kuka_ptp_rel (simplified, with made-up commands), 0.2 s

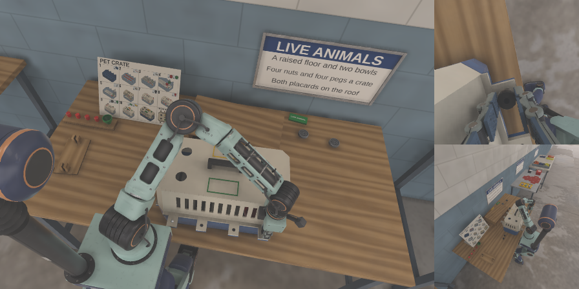R joints 21 47 -72 111 52 63 -27, 162 -432 188, 0 -1 -100, -100 -4 0, 26. Torso joints 314. Base. Camera -223 -269 1192, 58 6 -81, 17 -98 5

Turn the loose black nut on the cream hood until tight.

PTP_REL {A1 -1.51, A2 3.79, A3 -3.66, A4 -0.04, A5 3.74, A6 3.18, A7 19.44}
GRIP(17.8)
